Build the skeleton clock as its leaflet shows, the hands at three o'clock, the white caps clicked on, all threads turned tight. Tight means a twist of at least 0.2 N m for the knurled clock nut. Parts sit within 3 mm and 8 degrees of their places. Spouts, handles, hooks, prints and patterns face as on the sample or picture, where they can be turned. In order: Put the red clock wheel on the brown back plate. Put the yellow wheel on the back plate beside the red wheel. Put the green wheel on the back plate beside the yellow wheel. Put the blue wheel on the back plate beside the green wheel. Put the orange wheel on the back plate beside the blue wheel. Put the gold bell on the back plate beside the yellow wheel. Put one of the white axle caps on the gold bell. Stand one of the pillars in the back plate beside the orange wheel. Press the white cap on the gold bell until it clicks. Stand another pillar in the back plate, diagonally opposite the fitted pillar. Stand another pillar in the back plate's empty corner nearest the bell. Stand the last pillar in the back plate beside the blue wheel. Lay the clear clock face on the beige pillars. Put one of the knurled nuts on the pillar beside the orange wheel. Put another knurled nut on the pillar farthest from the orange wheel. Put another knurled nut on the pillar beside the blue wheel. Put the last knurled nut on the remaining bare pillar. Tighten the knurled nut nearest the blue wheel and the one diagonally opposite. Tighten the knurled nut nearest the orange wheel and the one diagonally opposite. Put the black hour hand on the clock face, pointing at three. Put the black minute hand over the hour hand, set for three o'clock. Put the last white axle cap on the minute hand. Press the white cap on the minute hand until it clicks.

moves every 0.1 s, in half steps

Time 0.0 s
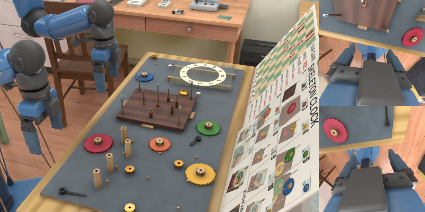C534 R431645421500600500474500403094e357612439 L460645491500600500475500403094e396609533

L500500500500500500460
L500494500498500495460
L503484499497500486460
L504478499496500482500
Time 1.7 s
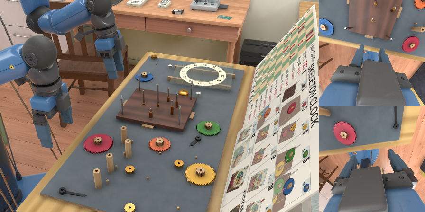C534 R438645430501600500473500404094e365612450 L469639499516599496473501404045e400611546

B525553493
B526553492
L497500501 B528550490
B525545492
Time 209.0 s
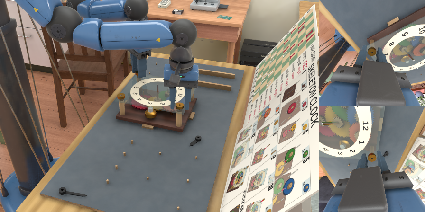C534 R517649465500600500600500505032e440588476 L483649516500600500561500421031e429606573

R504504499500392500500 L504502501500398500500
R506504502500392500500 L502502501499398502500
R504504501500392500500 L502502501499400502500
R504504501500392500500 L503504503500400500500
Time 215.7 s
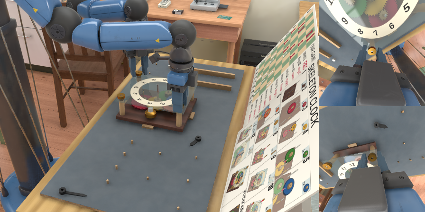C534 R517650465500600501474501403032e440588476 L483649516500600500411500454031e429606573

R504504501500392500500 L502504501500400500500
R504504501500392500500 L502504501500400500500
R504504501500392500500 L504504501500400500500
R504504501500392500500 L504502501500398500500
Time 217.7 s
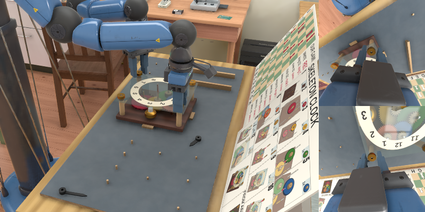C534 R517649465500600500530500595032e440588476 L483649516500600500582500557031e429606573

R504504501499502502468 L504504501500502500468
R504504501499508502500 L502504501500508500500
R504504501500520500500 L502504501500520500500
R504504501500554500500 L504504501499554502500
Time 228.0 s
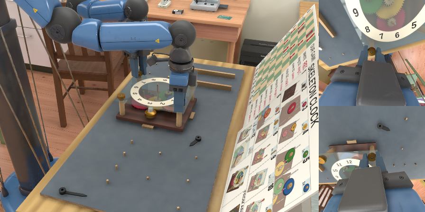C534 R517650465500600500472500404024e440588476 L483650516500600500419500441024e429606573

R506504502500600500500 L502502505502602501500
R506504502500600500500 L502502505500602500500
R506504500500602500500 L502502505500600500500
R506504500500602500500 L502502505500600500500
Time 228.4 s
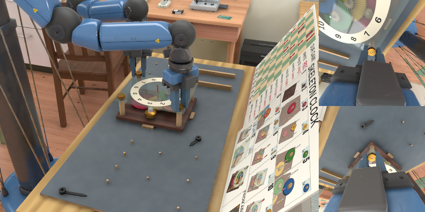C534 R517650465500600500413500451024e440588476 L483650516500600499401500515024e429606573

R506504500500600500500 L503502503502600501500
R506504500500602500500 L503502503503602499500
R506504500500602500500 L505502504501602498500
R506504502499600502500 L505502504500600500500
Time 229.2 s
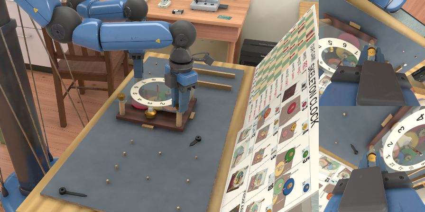C534 R517650465500600500450500587024e440588476 L483650516500600500514500599024e429606573

R504504501499594502500 L503502503500594500500
R504504501499558502500 L504502501500558500500
R504504501500520500500
hold
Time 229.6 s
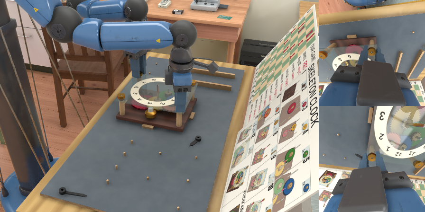C534 R517650465500600500493500600024e440588476 L483650516500600500556500583024e429606573

hold
R504504501500492500510 L504502501500492500510
R504504501500478500508 L504502501500478500508
R504504501500444500500 L504502501500444500500
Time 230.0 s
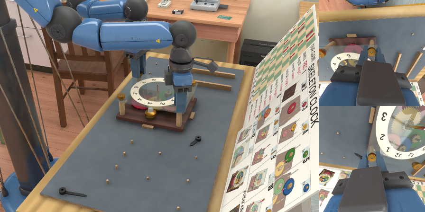C534 R517650465500600500485500599033e440588476 L483650516500600500549500587031e429606573

R506504502500410500500 L503504503500410500500
R506504502500394500500 L503504503500396500500
R504504501500392500500 L504504501499392502500
R504504501500392500500 L502502501499392502500
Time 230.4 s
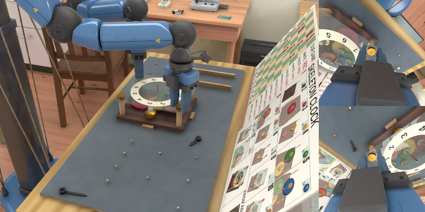C534 R517650465500600500421500562032e440588476 L483650516500600500476500597032e429606573

R504504499500392500500 L502502501500392500500
R504504499500392500500 L503504503500392500500
R504504501500392500500 L503504503500392500500
R506504502500392500500 L504504501500392500500
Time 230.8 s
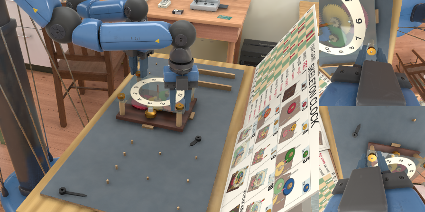C534 R517650465500600500401500483032e440588476 L483650516501600500412500547032e429606573

R506504502500392500500 L502504501499392502500
R504504501500392500500 L502502501499392502500
R504504501500392500500 L504502501500392500500
R504504501500392500500 L504504501500392500500
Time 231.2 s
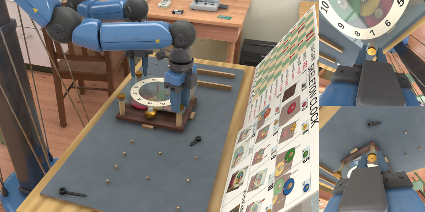C534 R517650465500600501446501416032e440588476 L483650516500600500406500466032e429606573

R504504501498392499500 L502504501499392502500
R504504501498392499500 L504502501499392502500
R504504501499392502500 L504502501500392500500
R504504501499392502500 L503504503500392500500
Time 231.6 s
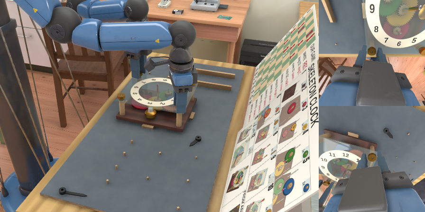C534 R517650465500600500527500404032e440588476 L483650516500600500462500408032e429606573

R506504502500392500500 L503504503499392502500
R504504501500394500500 L504504501499392502500
R504504499500392500500 L502502501500392500500
R504504499500392500500 L502502501500392500500
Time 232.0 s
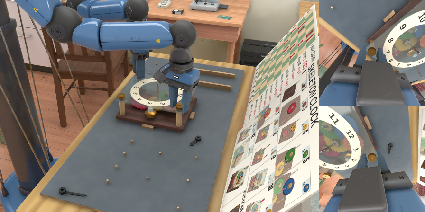C534 R517650465500600500589500455032e440588476 L483650516500600500543500410032e429606573

R504504501500392500500 L504504501500392500500
R504504501500392500500 L504504501500392500500
R504504501500392500500 L504502501499392502500
R506504502500392500500 L504502501499392502500
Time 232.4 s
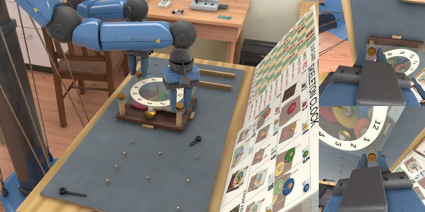C534 R517650465500600500594500535032e440588476 L483650516500600499596500471032e429606573

R506504502500392500500 L504504501500392500500
R504504501500392500500 L502504501500392500500
R504504501500400500500 L501504503500400500500
R504504501500438500500 L503502503500440500500
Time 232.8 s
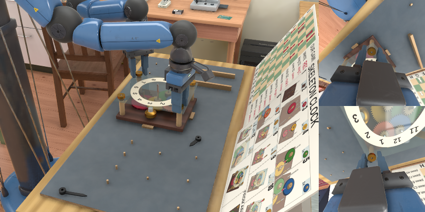C534 R517650465500600500539500592032e440588476 L483650516500600500587500549032e428606573

L504502501500480500500
hold
R504504499500500500500
hold
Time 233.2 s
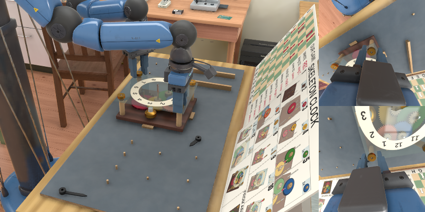C534 R517650465500600500530500595032e440588476 L483650516500600500582500557032e428606573

hold
R504504501500508500468 L502504501500508500468
R504504501500522500500 L504504501500522500500
R504504501499554502500 L504504501499556502500
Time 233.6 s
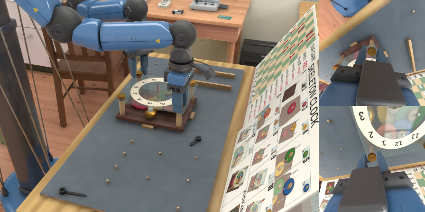C534 R517650465500600500538500593026e440588476 L483650516501600500587500550032e428606573

R506504502499584502500 L504502501499590502500
R506504502500598500500 L503502503500606500500
R506504502500596500500 L504502501500604500500
R504504501500572500500 L504502501500576500500
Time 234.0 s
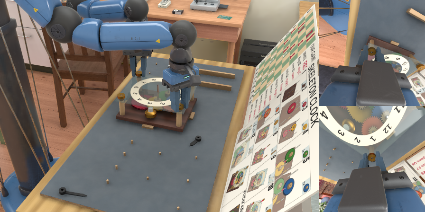C534 R517650465500600501588500547024e440588476 L483650516500600500598500478024e429606573

R506504502500546500500 L502502501500550500500
R506504502499536502500 L501502503500538500500
R506504502499534502500 L501502503500536500500
R506504502500534500500 L501502503500536500500
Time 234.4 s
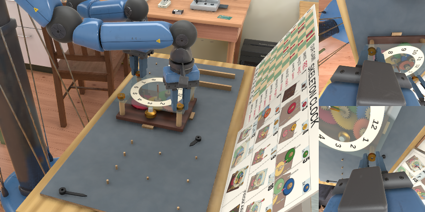C534 R517650465499600500598501517024e440588476 L483650516500600500585500447024e429606573

R506504502500538500500 L501502503500540500500
R506504502500560500500 L501502503499566502500
R506504502500586500500 L501502503499594502500
R506504502500600500500 L501502503500606500500
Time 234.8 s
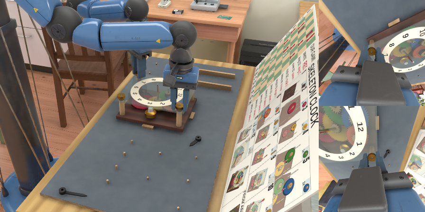C534 R517650465500600501596501471024e440588476 L483650516500600500548500412024e429606573

R506504502500602500500 L501502503500608500500
R506504502500600500500 L501502503500608500500
R506504502500596500500 L501502503500602500500
R506504502500572500500 L501502503500578500500
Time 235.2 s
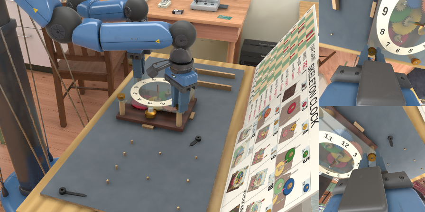C534 R517650465500600501548501412024e440588476 L483650516500600500469500405024e429606573

R506504502500546500500 L501502503501550503500
R506504502500536500500 L503502503501538503500
R506504502500534500500 L503502503500536500500
R506504502500532500500 L503502503500536500500
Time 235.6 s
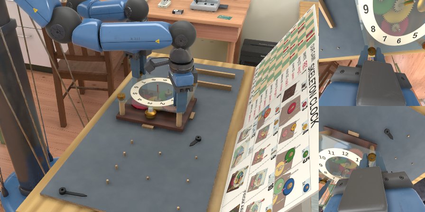C534 R517650465500600501518501402024e440588476 L483650516500600500439500421024e429606573

R504504501500496500500 L503502503500496500500
hold
hold
hold
hold
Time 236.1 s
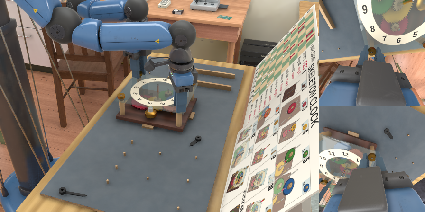C534 R517650465500600501520501402024e440588476 L483650516500600500440500420024e429606573

R504504501500508500500 L503502503500508500500
R504504501500522500500 L503502503500520500500
R504504501499556502500 L503502503500552500500
R504504501499588502500 L503502503500582500500
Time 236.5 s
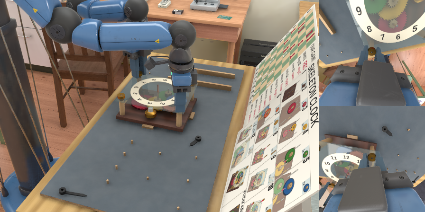C534 R517650465500600501498501400024e440588476 L483650516500600500425500434024e429606573

R504504501500600500500 L503504503500594500500
R504504501500602500500 L503504503500598500500
R504504501502604501500 L503504503500598500500
R503504503502604501500 L503502503500598500500
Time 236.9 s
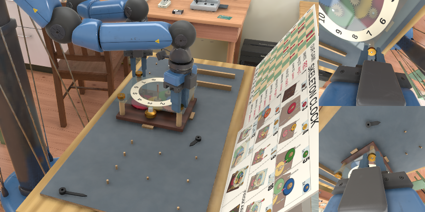C534 R517650465500600501428501431024e440588476 L483650516500600500400500502024e429606573

R504504501502604501500 L503502503500598500500
R504504501502604501500 L503504503501598498500
R504504501499604502500 L503502503501598498500
R504504501499604502500 L503502503500598500500
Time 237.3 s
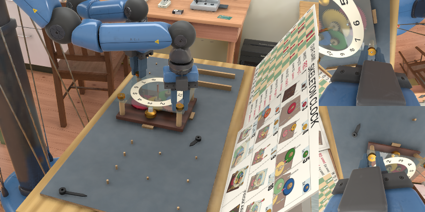C534 R517650465501600501400501504024e440589476 L483650516500600500429500570024e429606573

R504504501499604502500 L503502503500598500500
R504504501502604501500 L503504503500598500500
R504504501502604501500 L504502501500598500500
R504504501501604503500 L504502501500598500500
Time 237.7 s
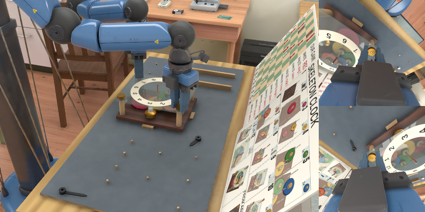C534 R517650465501600501433500575024e439589476 L483650516500600500496500600024e429606573

R504504501499604502500 L504502501500598500500
R504504501499596502500 L504502501500590500500
R504504501500560500500 L504502501500556500500
R504504501500488500500 L501502503500490500500
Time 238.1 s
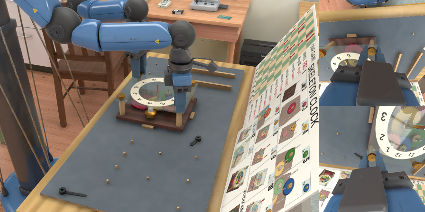C534 R517650465501600501492500600024e439589476 L483650516500600500554500584024e429606573

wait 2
L504504501
hold
R504504501500500500510
R504504501500494500509
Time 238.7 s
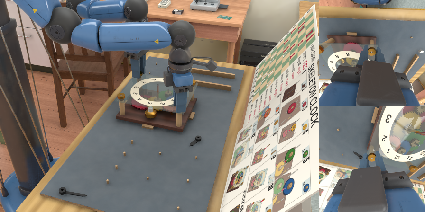C534 R517650465501600501479500598023e439589476 L483650516500600500544500590024e429606573

R504504501500484500500
R504504501500454500500
R506504502500420500500
R506504502498406499500
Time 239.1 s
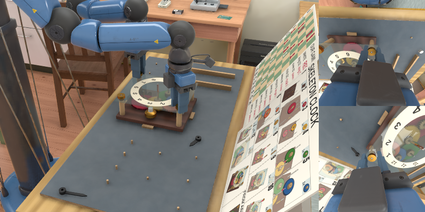C534 R517650465501600501446500584032e439589476 L483650516500600500544500590024e429606573

R504504501498404499500
R504504501500404500500
R506504500500406500500
R506504500498406499500
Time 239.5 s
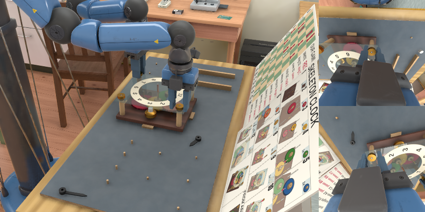C534 R517650465501600501404501526032e439589476 L483650516500600500544500590024e429606573

R504504501498404499500
R504504501498404499500
R504504501497404501500
R504504501499404502500
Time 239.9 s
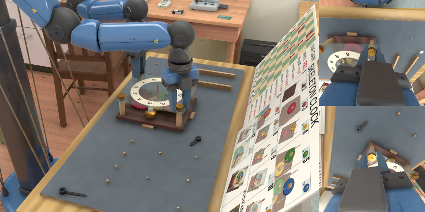C534 R516650465501600500411501454032e439589476 L483650516500600500544500590024e429606573

R506504502500404500500
R506504500500404500500
R504504501498410499500
R504504501498442499500
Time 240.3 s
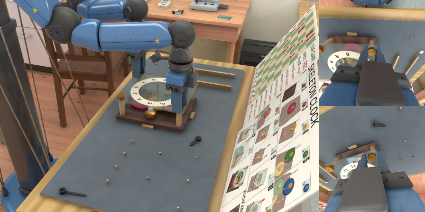C534 R517650465501600501464501407032e439589476 L483650516500600500544500590024e429606573

hold
hold
R506504500500500500500
hold
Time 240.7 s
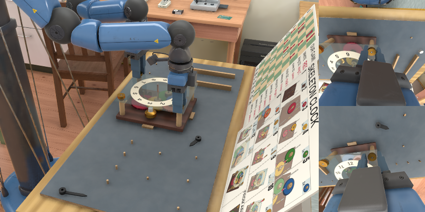C534 R517650465501600500473501404032e439589476 L483650516500600500544500590024e429606573

R504504501500502500468
R504504501499508502500
R504504501499518502500
R506504502502548501500
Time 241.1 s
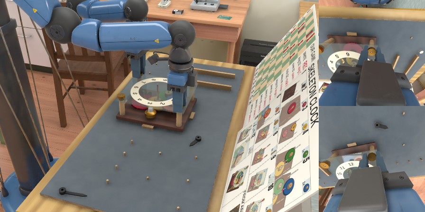C534 R517650465501600500466500406024e439589476 L483650516500600500544500590024e429606573

R504506501502582501500
R504506501500598500500
R504506501500602500500
R504506499502602501500
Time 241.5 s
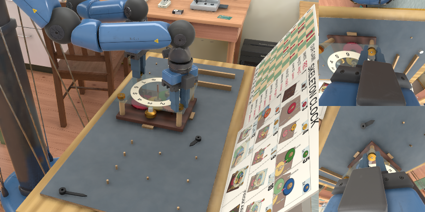C534 R517650466501600500414501449025e439589476 L483650516500600500544500590024e429606573

R504504499502600501500
R504504499502578501500
R504504501500550500500
R504504501499536502500
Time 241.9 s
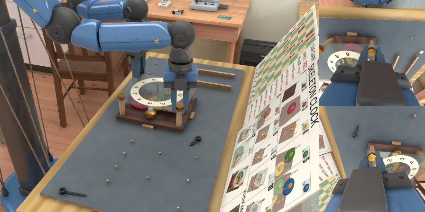C534 R517650465501600500400501505024e439589476 L483650516500600500544500590024e429606573

R504504501499534502500
R504504501500488500500
hold
hold
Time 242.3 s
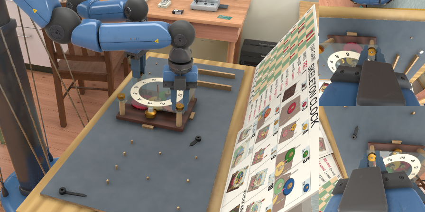C534 R517650465501600500400501506023e439589476 L483650516500600500544500590024e429606573

hold
hold
R504504501500500500500 L504502501500492500510
L504502501500478500508
L501502503500448500500
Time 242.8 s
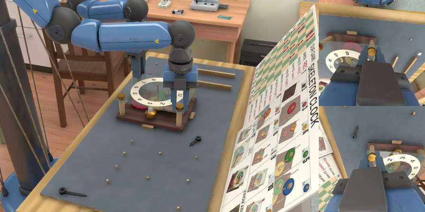C534 R517650465501600500400501505023e439589476 L483650516500600500537500593024e429606573

L501504503500416500500
L504504501500402500500
L504502501500402500500
L502502501500402500500
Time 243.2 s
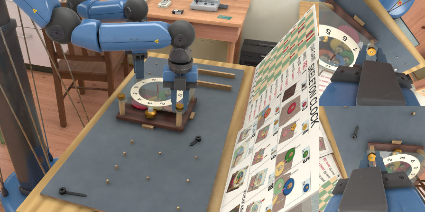C534 R517650465501600500400501505023e439589476 L483650516500600500469500595032e429606573

L502504501500406500500
L503504503500442500500
hold
L502502501499498502500
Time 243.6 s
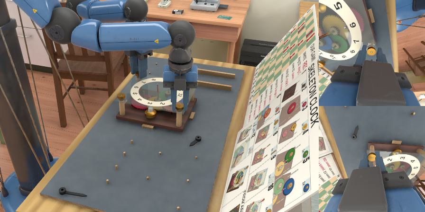C534 R517650465501600500400501505023e439589476 L483650516501600500430500572032e428606573

hold
L504504501
L503504503500502500468
L503502503500508500500
